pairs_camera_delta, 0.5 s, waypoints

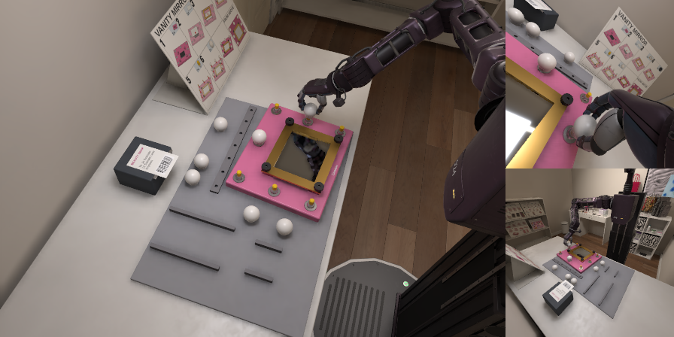R 168 -175 1172, -4 57 82, -85 -44 27, 31, tips 11 17 104, 21 59 105, 4 61 105, -8 36 47, -18 35 43. Base. Camera 943, 4 -57 -82

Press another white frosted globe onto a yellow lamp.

position x=-2 y=+20 z=+26 rotation rx=+0.0 ry=+0.0 rz=+0.0 grip=-15 thumb thumb_x=+3 thumb_y=+34 thumb_z=-13 index index_x=-3 index_y=-17 index_z=-5 middle middle_x=+0 middle_y=-18 middle_z=-7 ring ring_x=+0 ring_y=+0 ring_z=+0 little little_x=+1 little_y=-1 little_z=+1 | base forward=+0 left=+0 turn_left=+0.0
